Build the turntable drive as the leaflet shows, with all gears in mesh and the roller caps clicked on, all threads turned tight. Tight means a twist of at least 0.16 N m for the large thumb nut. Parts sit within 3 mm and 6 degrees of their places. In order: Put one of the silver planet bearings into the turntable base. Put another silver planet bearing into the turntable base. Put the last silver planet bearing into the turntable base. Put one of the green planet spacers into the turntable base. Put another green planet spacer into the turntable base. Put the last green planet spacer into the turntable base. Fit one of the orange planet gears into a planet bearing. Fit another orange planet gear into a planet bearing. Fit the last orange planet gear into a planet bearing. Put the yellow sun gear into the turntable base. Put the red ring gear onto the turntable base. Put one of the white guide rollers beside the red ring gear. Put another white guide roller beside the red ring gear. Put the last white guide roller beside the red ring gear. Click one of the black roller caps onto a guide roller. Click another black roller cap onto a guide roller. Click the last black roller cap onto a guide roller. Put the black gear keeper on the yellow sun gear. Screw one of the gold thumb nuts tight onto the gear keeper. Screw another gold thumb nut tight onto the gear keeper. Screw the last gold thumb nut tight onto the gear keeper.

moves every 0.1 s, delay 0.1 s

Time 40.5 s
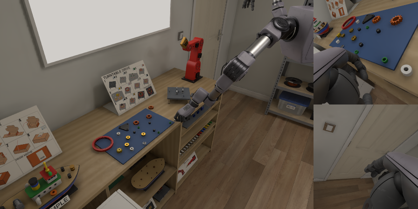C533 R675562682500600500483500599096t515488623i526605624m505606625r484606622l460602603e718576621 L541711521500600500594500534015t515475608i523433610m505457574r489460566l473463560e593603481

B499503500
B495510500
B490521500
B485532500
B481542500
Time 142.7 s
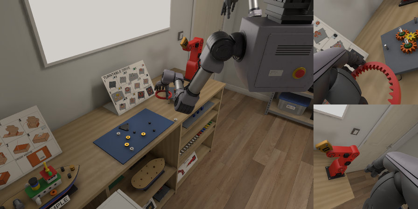C533 R611562606500600500500500600096t515488623i526605624m505606625r484606622l460602603e642576540 L516692582500600501526501403096t514520619i527388622m505387623r484392620l461401605e537647478

L544498547500515500500
L543499545501515500500
L540501542501513500500
L533502535501511500500
L522508524501507500500
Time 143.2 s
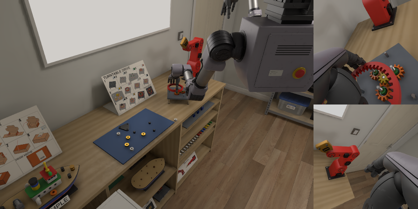C533 R611562606500600500500500600096t515488623i526605624m505606625r484606622l460602603e642576540 L539692606500600501500501400096t515521619i527388622m505387623r484392621l461401605e554643502

L511514512500504500500
L503512503
hold
hold
Lt500490503m500507501
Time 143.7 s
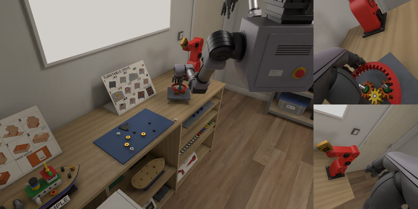C533 R611562606500600500500500600096t515488623i526605624m505606625r484606622l460602603e642576540 L545696613500600501492501400096t515521619i527388622m505387623r484392621l461401605e558638510

hold
L500500499501499499500
L500501498502499497500
L500503499
L499505500
L500505501
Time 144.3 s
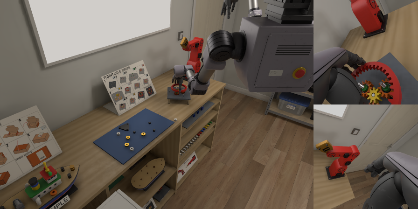C533 R611562606500600500500500600096t515488623i526605624m505606625r484606622l460602603e642576540 L545697612503600503493503400096t515521619i527388622m505387623r484392621l461401605e557639508

L500506500
L500505500
L500505500
L500506500
L500506500
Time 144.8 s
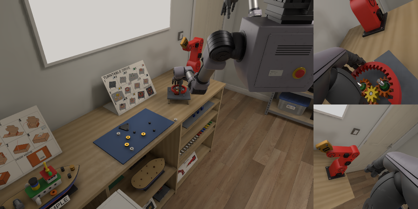C533 R611562606500600500500500600096t515488623i526605624m505606625r484606622l460602603e642576540 L545700612503600503493503400096t515521619i527388622m505387623r484392621l461401605e557639509

L500505500
L500505500
L500504500
L500504500
L500504500
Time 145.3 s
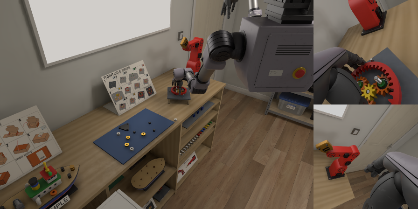C533 R611562606500600500500500600096t515488623i526605624m505606625r484606622l460602603e642576540 L545702612503600503493503400096t515521619i527388622m505387623r484392621l461401605e557638510

L500503500i499516505r500502501
L500503500
L500504500
L500504500r500504501
L500503500
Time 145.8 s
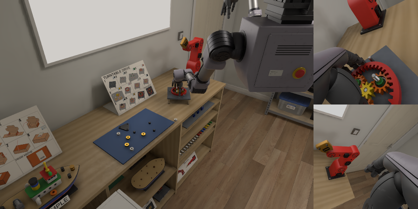C533 R611562606500600500500500600096t515488623i526605624m505606625r484606622l460602603e642576540 L545705612503600503493503400096t515521619i527388622m505387623r484392621l461401605e557638510

hold
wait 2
L500500500
Lt500492502i499512504m500505501r500502501
L500500499t500497501i500504502m500502501r500501500
Lt500501500i500499500m500499500r500500499
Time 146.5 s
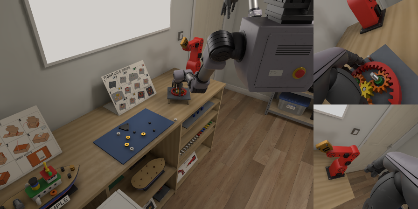C533 R611562606500600500500500600096t515488623i526605624m505606625r484606622l460602603e642576540 L545705612503600503493503400096t515521619i527388622m505387623r484392621l461401605e557638510

Lr500499499l500499500
Lt500501499i500500499m500499499
Lt500500499i500498499r500498500l500499499
Lt500503497i501493496m500497497r500497498l499496498
Lt500505497i501495495m500495496r499492495l498492495
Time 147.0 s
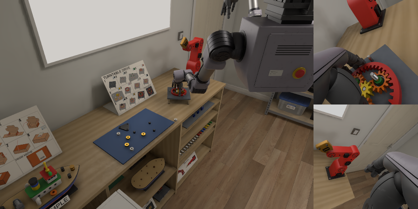C533 R611562606500600500500500600096t515488623i526605624m505606625r484606622l460602603e642576540 L545705612503600503493503400096t515523618i527387621m505386622r484390620l461402605e557638510

Lt500507497i501492493m500492494r499489493l496483488
Lt499510492i501490492m500491493r499489492
Lt500507493i501493494r499492494
Lt500501497m500497497l499496496
Ll499496496
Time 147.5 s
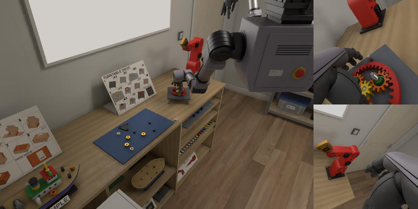C533 R611562606500600500500500600096t515488623i526605624m505606625r484606622l460602603e642576540 L545705612503600503493503400096t515533611i528376612m505375614r482377610l457385593e557638510

hold
L500499500
L500493500
L500486500
L500479500
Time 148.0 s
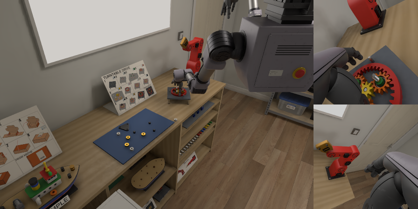C533 R611562606500600500500500600096t515488623i526605624m505606625r484606622l460602603e642576540 L545703612503600503493503400096t515531611i528376612m505375613r482376610l457381590e557638510

L500476500
L500473501498500501500
L500473502497500503500
L501482502497500502500
hold
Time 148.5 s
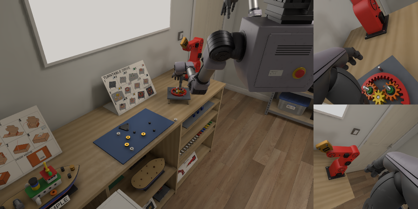C533 R611562606500600500500500600096t515488623i526605624m505606625r484606622l460602603e642576540 L545690612500600501493501400096t515531611i528376612m505375613r482376609l457381590e557639509

hold
hold
L500500500
hold
L500500501
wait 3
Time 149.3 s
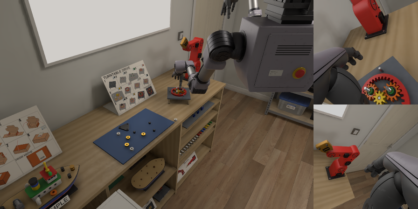C533 R611562606500600500500500600096t515488623i526605624m505606625r484606622l460602603e642576540 L545690612500600500493500400096t515531611i528376612m505375613r482376609l457381590e558638510

Li500501501
Lt500498502i500503503m500508502r500501501
Lt500493506i499509508m500538504r502520506l502508507
Lt500487509i498515510m500569485r506564497l508537517
Lt500484509i498516510m500567466r506576471l515570500
Lt500488506m500541461r504557455l514569468
Lr501523464l508542457
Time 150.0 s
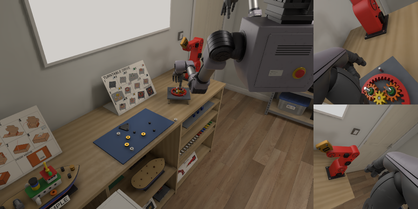C533 R611562606500600500500500600096t515488623i526605624m505606625r484606622l460602603e642576540 L545690612500600500493500400082t515517621i526392623m505449592r488449596l469439601e558638510

Lr500505484
Lm500501496r500501493
L500501498t500498500i500506501r500500495l500499495
L498503489500499500500t500495501i499509501l500499496
L496506476500498500500t500492501i499511501
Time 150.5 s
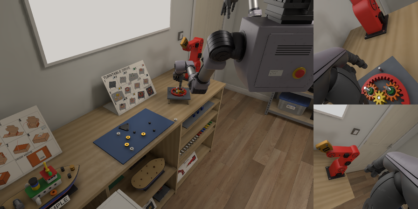C533 R611562606500600500500500600096t515488623i526605624m505606625r484606622l460602603e642576540 L545690612500600500493500400069t516511623i526399625m505456575r489460567l473463561e558639509

L493509459500496500500t499490501i499510500
L490510447500495500500t499489501i499511495
L489508439500494500500t500490496i499511490
L489505438500494500500t500489491i499510486
L489508436500494500500t500489487i499509489
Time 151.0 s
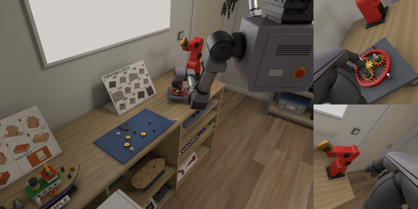C533 R611562606500600500500500600096t515488623i526605624m505606625r484606622l460602603e642576540 L541694586500600501502501400043t515495623i524418618m505456575r489460566l473463560e554649486

L489514438499494500500t500490488i499509494
L489522439499494499500t500490492i499509498
L490528444500495499500t501490496i500503499
L490533448500495500500t500493499i500504500
L492534452500495500500t500497499i500502499m500500499r500500499
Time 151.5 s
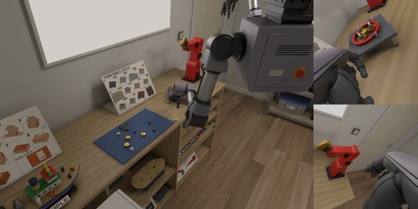C533 R611562606500600500500500600096t515488623i526605624m505606625r484606622l460602603e642576540 L535704554500600501512501401021t516479608i523429609m505456575r489460566l473463560e547652453

L493528463500496500500t500502500i500501500r500500499
L495519474t500499500i500501500r500501500
L497510488500499500500t500500499i500502500r500501500
Lt500499500i500501500m500500501r500500501
hold
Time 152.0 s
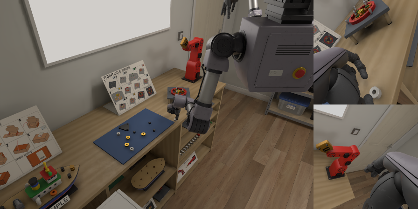C533 R611562606500600500500500600096t515488623i526605624m505606625r484606622l460602603e642576540 L532715540500600501517501401018t516477608i523432609m505456574r489461566l473463560e546648437

L501500500t500499501
L501501499
L500506499499500500500t500499500
L499512499
L500515500
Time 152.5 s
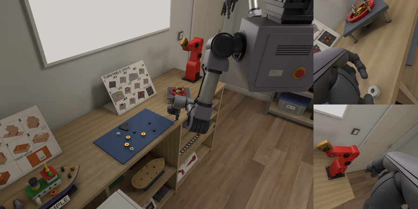C533 R611562606500600500500500600096t515488623i526605624m505606625r484606622l460602603e642576540 L532717540500600500517500401017t516476609i523432609m505456575r489460567l473463560e546649438

L500515499t500498500i500501501
L500512500t500498499i500502499m500500499r500500499
L500508500t500499500i500501500
L500505501t500497500i500504500
L500503500t500496501i500504501
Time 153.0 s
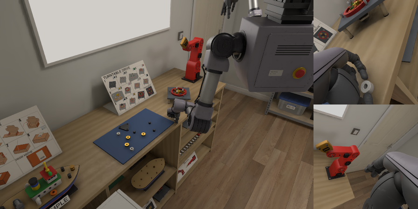C533 R611562606500600500500500600096t515488623i526605624m505606625r484606622l460602603e642576540 L532723539500600500517500401015t516474608i523434609m505456574r489460566l473463560e548649440

Lt500496500i500505500
Lt500497500i500505500m500500501
Lt500500499i500503500
Li500502499m500500499
Lt501497498i500503497m500500497r500500498l500500498
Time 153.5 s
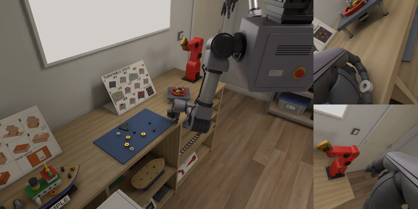C533 R611562606500600500500500600096t515488623i526605624m505606625r484606622l460602603e642576540 L532723540500600500517500401009t516472609i522439610m505456575r489460566l473463560e548650440

Lt501494498i500505497r500500497
L500498500m500500497r500500497l500500497
L500488500t500493498i499506498m500500497r500500497
L500477503m500500497r500500497l500500498
L498465514i499507497m500500497l500500498
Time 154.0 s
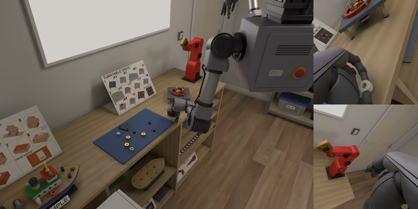C533 R611562606500600500500500600096t515488623i526605624m505606625r484606622l460602603e642576540 L532720539500600500517500401008t515470608i522439609m505456570r489460562l473463556e548649439

L497459529500499500500m500500497r500499497l500500498
L495459544501499500500
L495465553501499500500m500500497r500499497l500499498
L494470559
L494475562500499501500
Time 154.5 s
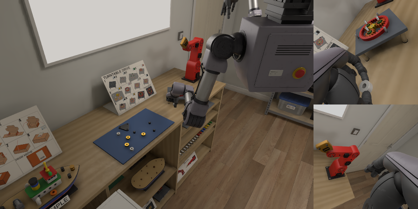C533 R611562606500600500500500600096t515488623i526605624m505606625r484606622l460602603e642576540 L530701560500600501519501402008t515470608i522440610m505456565r488459557l473462553e544651452

L494482563501498501500t502494498m500499498r500499499l500499498
L494489564
L494495565501499500500
L494498563501498500500
L494500560502498501500
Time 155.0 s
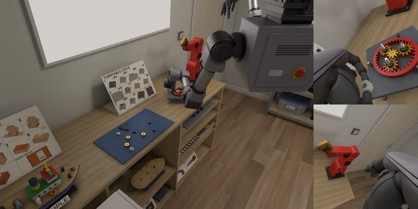C533 R611562606500600500500500600096t515488623i526605624m505606625r484606622l460602603e642576540 L527694594500600501521501402008t516470608i522440610m505455563r488458556l472461551e547648486

L495502552
L497509534
L499515516
L500514505
hold
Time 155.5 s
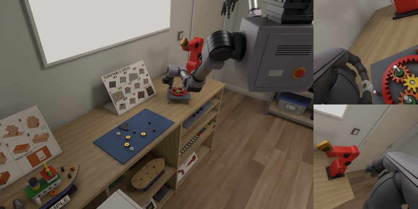C533 R611562606500600500500500600096t515488623i526605624m505606625r484606622l460602603e642576540 L525698613499600502522503403008t516470608i522440610m505455563r488458556l472461551e551636511

hold
hold
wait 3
L500501500
L499503500
L500504500
